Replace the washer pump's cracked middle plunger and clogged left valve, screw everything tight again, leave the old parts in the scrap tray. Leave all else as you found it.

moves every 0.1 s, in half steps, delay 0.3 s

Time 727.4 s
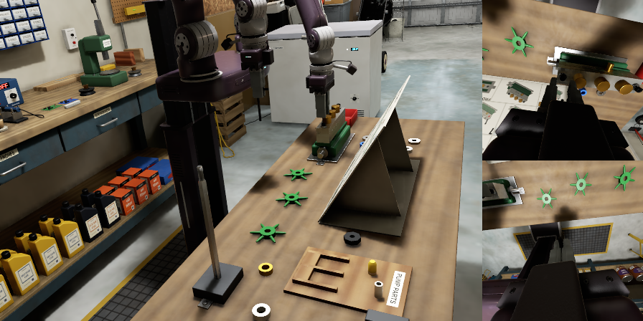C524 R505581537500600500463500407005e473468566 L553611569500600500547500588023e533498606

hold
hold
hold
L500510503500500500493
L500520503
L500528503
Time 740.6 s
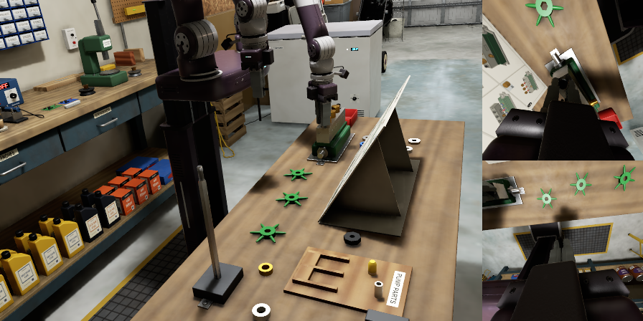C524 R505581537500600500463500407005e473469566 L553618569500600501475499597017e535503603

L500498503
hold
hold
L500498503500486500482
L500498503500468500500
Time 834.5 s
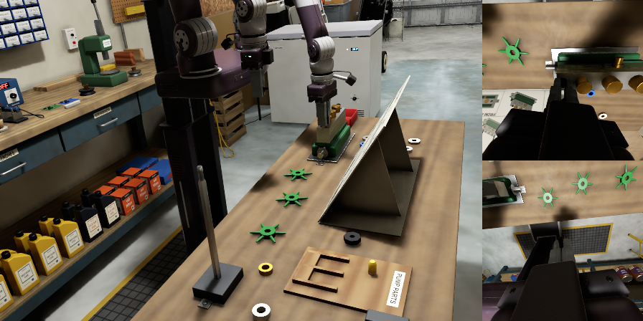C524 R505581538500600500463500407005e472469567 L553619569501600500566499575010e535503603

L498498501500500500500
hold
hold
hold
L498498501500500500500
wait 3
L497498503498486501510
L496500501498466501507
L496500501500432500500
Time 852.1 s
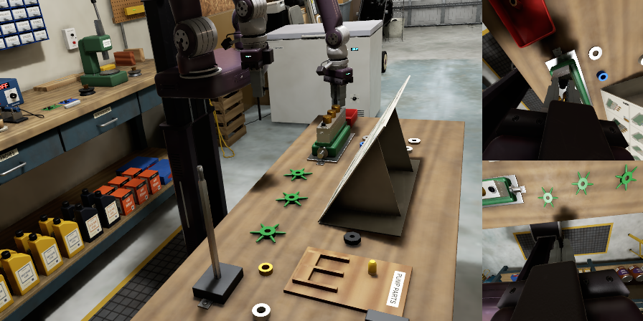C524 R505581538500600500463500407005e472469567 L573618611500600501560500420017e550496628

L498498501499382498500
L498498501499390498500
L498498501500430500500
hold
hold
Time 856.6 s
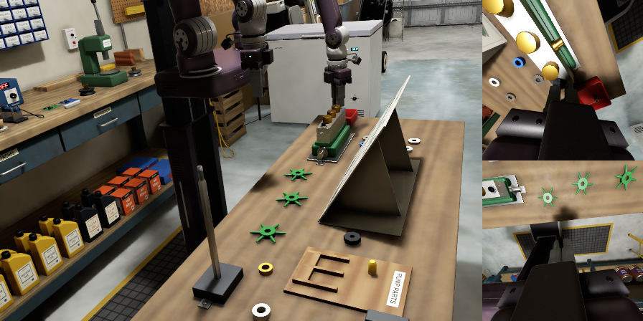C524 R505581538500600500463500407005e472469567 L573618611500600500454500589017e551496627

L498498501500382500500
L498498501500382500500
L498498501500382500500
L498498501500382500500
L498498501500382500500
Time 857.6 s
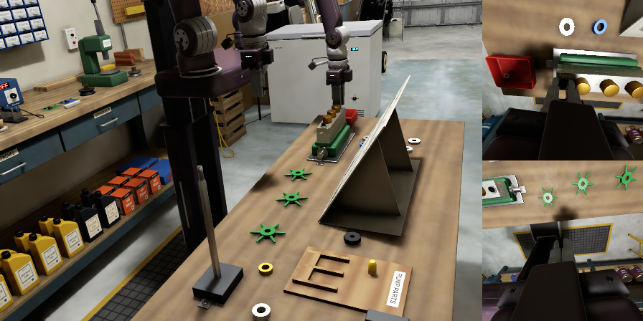C524 R505581538500600500463500407005e472469567 L573618611500600501456501410017e551496627

L498498501500380500500
L498498501498382501500
L498498501499382498500
L497500503500382500500
L497500503500382500500
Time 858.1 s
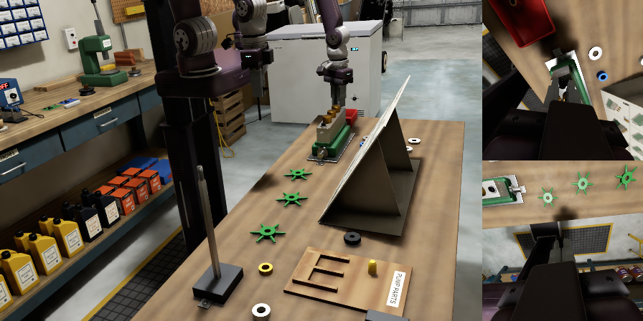C524 R505581538500600500463500407005e472469567 L573618611500600501560501420017e551496627

L498498501500382500500
L498498501499390498500
L498498501499430498500
L498498501500474500500
hold
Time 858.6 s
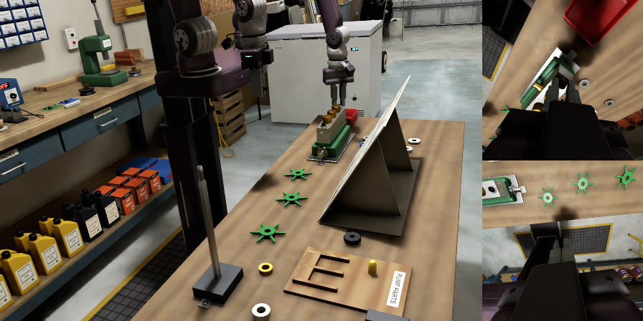C524 R505581538500600500463500407005e472469567 L573618611500600500599500516017e551496628

hold
L498500501500514500482
L497500500500532500500
L497500500500568500500
L500500500500600500500
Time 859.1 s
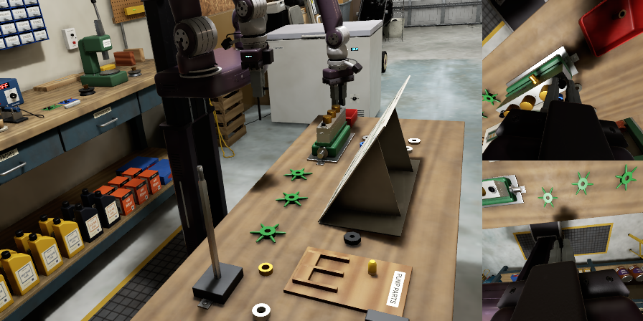C524 R505581538500600500463500407005e472469567 L573618611500600500594500535017e551496628

L498500501499616498500
L498500501499620498500
L497500500500618500500
L497500500500618500500
L497500500500618500500
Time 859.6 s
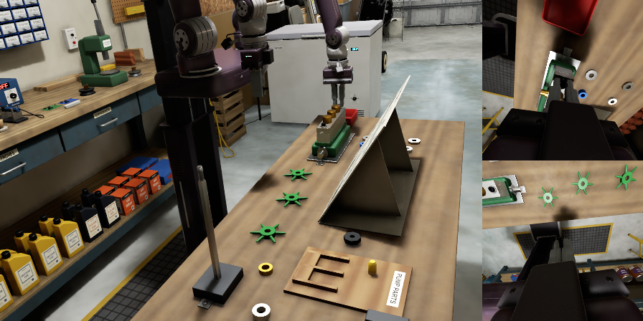C524 R505581539500600500463500407005e472469567 L573618611500600500591500458012e551497628

L496500501501618502500
L497500503500618500500
L497500503500620500500
L497500503502618499500
L497500503502618499500
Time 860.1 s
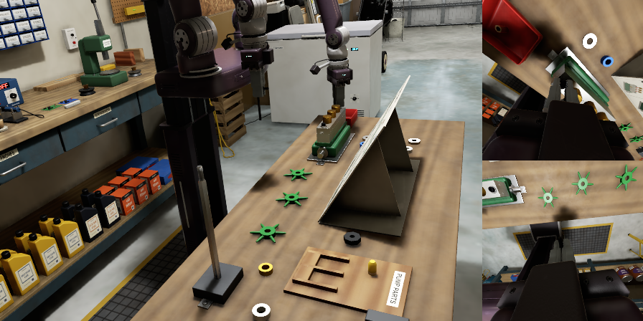C524 R505581539500600500463500407005e472469567 L573618611500600500504500400012e551497628

L497500503501618502500
L497500503501618502500
L497500503502618499500
L498500504502620499500
L498500504500618500500
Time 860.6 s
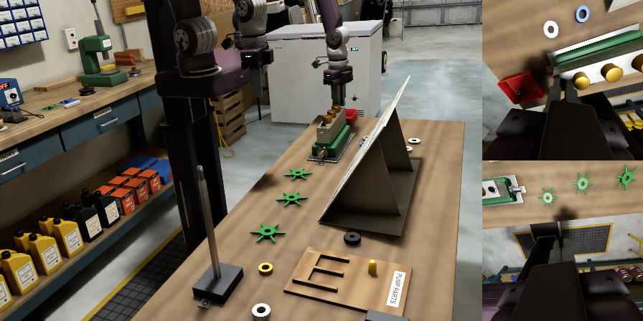C524 R505581538500600500463500407005e472469567 L573618611500600500413500451012e551497628

L498500504500618500500
L498500504500618500500
L500500503500618500500
L500500503502620499500
L500500503502620499500
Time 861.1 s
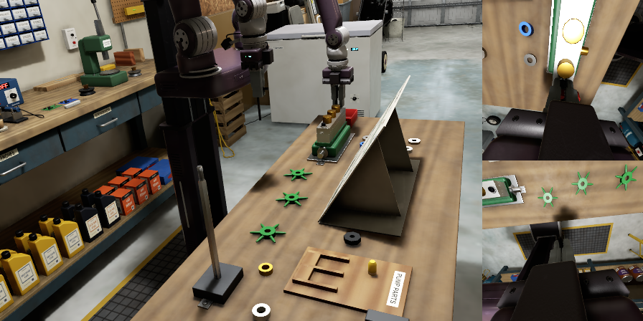C524 R505581538500600500463500407005e472469567 L573618611500600500417500555012e551497628

L500500503500618500500
L500500503500610500500
L500500503500570500500
hold
L501498502500504500500
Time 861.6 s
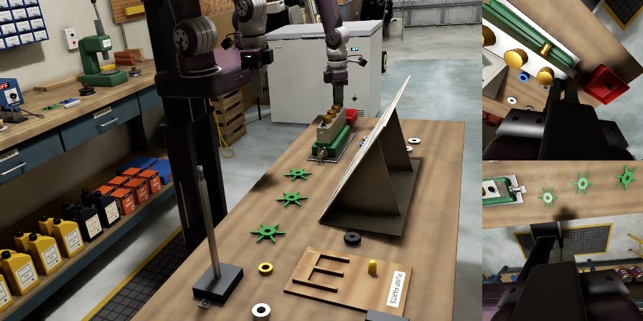C524 R505581538500600500463500407005e472469567 L573618611500600500511500599012e550497627

hold
hold
L500498503499486498510
L500498503499466498505
L500498503500432500500
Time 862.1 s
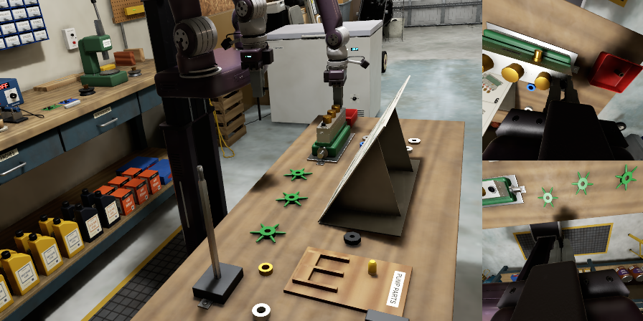C524 R505581538500600500463500407005e472469567 L573618611500600500532500595012e551497627

L500498503500400500500
L498498501500386500500
L498498501500382500500
L498498501500380500500
L498498501500380500500
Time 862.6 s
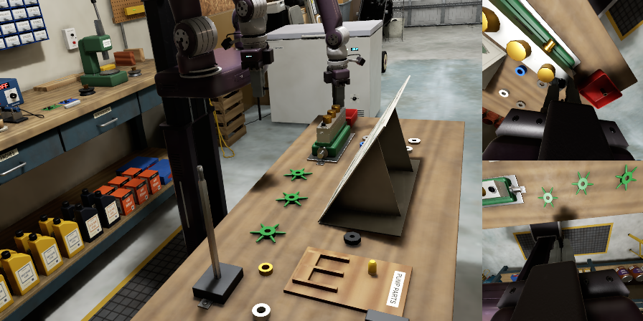C524 R505581538500600500463500407005e472469567 L573618611500600500474500597017e551497628

L498500501500382500500
L498500501500382500500
L498498501500380500500
L498498501500382500500
L498498501500382500500
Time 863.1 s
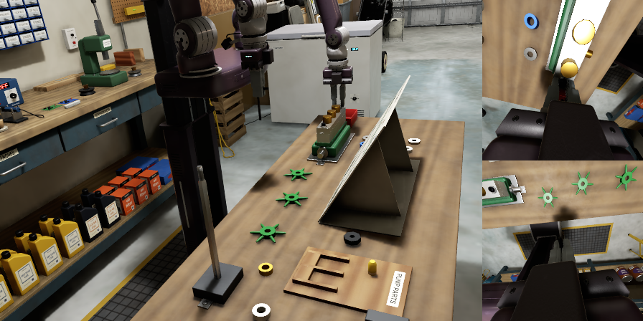C524 R505581538500600500463500407005e472469567 L573618611500600500402500521017e551497628

L498498501500382500500
L498498501500382500500
L498498501500380500500
L498498501500382500500
L498500501499382498500
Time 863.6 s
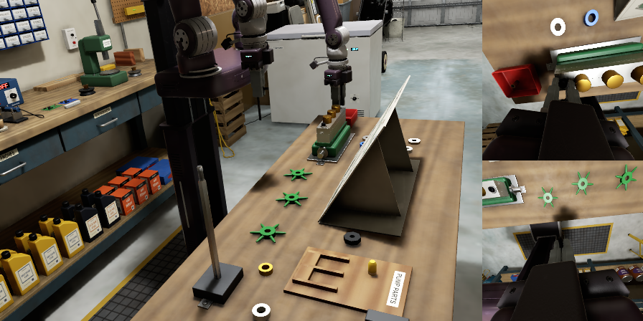C524 R505581538500600500463500407005e472469567 L573618611500600500437500422017e550497628

L498500501499382498500
L498498501500382500500
L498498501500382500500
L498498501499382498500
L498498501499382498500
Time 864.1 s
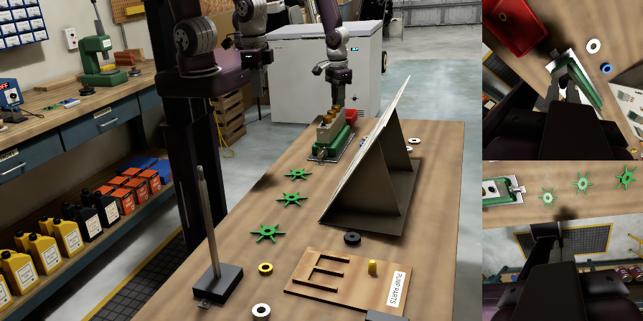C524 R505581538500600500463500407005e472469567 L573618611500600500541500409017e550497628

L498498501500382500500
L498498501500382500500
L498498501499390498500
L498498501499432498500
L498498501500474500500
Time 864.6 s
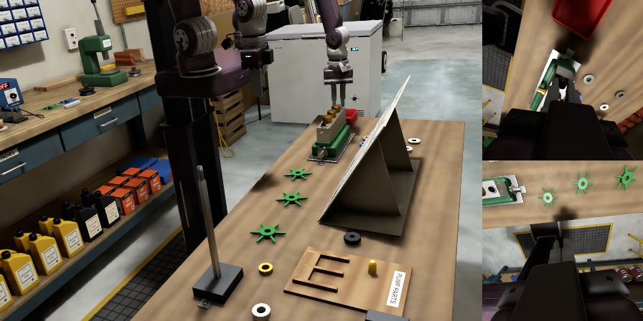C524 R505581538500600500463500407005e472469567 L573618611500600500600500495017e550497628

hold
hold
L498500501500514500483
L497500500500534500500
L500500500500568500500
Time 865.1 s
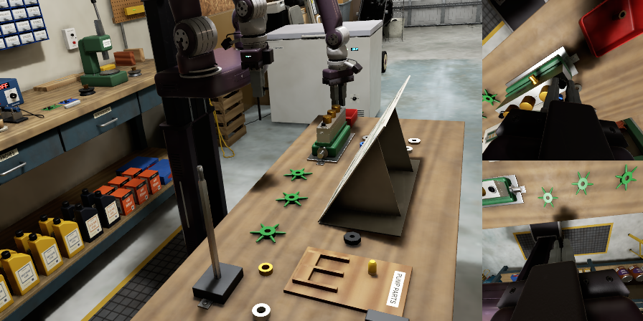C524 R505581538500600500463500407005e472469567 L573618611500600500593500537017e550497628

L500500500500600500500
L499500498500616500500
L497500500500618500500
L497500500498618501500
L497500500498620501500
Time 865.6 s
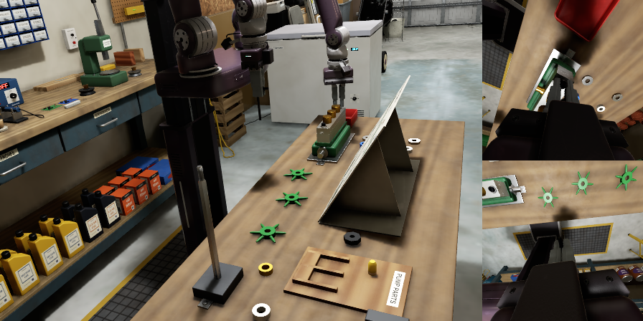C524 R505581539500600500463500407005e472469567 L573618611500600501598500479012e550497628

L497500500500618500500
L496500501500620500500
L496500501500618500500
L496500501500618500500
L497500503500618500500
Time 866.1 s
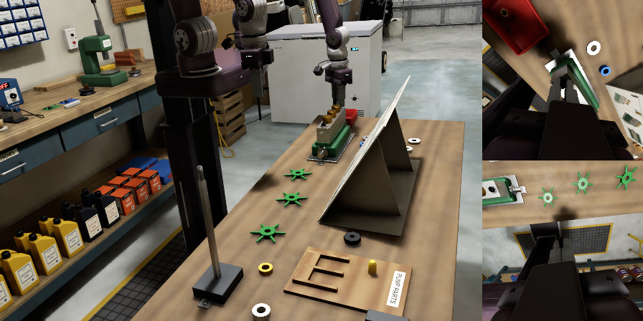C524 R505581539500600500463500407005e472469567 L574618611500600500526500403012e550497628

L497500503501618502500
L497500503501618502500
L497500503500618500500
L497500503500618500500
L498500504500620500500
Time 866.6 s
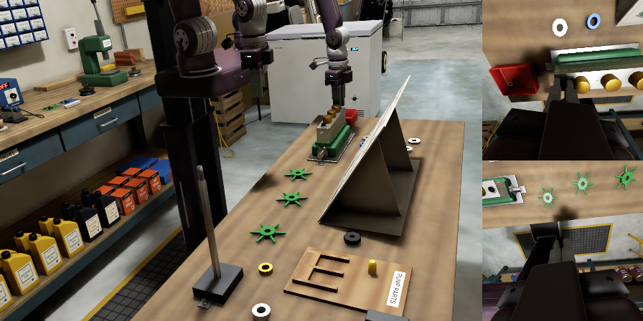C524 R505581538500600500463500407005e472469567 L573618611500600500426500433012e550497628

L498500504500620500500
L498500504502618499500
L498500504502618499500
L500500503500618500500
L500500503500618500500
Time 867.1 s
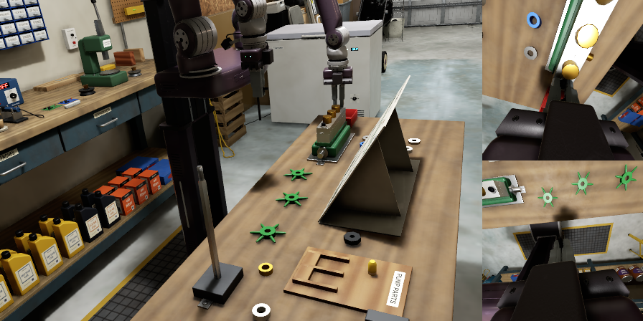C524 R505581538500600500463500407005e472469567 L573619611500600500407500536012e550497628

L500500503500618500500
Re500502500 L500500503500618500500e506498495
L500500503500612500500
L501500502500572500500
hold
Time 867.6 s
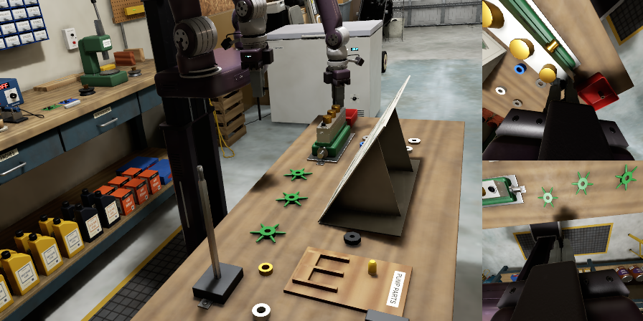C524 R505581538500600500463500407005e472469567 L573619611500600500489500599012e550497628

hold
hold
L501500502499486498510
L501500502499468498505
L500500503500432500500
